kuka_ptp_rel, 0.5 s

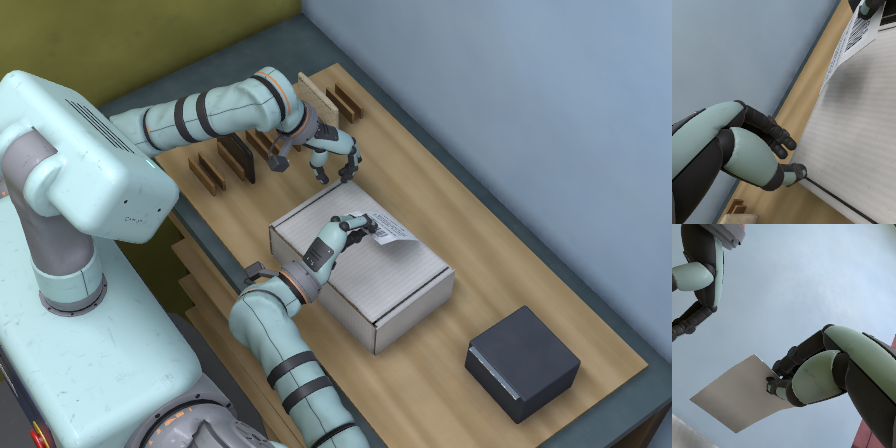R joints 34 12 -71 107 85 95 -128, 436 55 187, 90 8 -42, 42 4 91, 0, tips 13 34 104, 19 42 105, 3 43 105. L joints 31 39 -20 115 72 -103 53, 477 187 146, 0 0 -100, -92 39 0, 17, tips 13 -24 105, 18 -54 105, 3 -54 105. Torso joints 332. Base. Camera -113 -625 1334, 36 49 -79, 81 -58 1

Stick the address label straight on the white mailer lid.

R: PTP_REL {A1 1.20, A2 -4.92, A3 -0.88, A4 -5.05, A5 -1.25, A6 1.09, A7 -0.07}
L: PTP_REL {A1 0.13, A2 0.05, A3 0.00, A4 0.12, A5 0.16, A6 -0.21, A7 0.21}
SET_torso({t1 -0.9})
